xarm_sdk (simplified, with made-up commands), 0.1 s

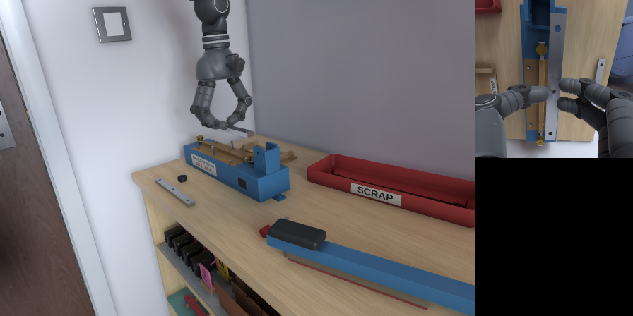R 688 32 152, -1 -1 -100, -100 6 1, 11, tips 0 -18 159, 15 16 161, -15 16 161. Camera 263 -569 339, 56 75 -35, 77 -62 -10
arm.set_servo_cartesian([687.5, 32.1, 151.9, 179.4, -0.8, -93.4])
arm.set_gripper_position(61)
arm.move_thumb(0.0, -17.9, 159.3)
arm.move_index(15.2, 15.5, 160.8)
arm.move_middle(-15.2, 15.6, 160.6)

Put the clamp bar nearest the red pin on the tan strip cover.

arm.set_servo_cartesian([723.5, 70.4, 154.7, 180.0, -0.6, -93.4])
arm.set_gripper_position(0)
arm.move_thumb(0.0, -8.8, 153.4)
arm.move_index(15.2, 7.6, 156.8)
arm.move_middle(-15.2, 7.6, 156.6)
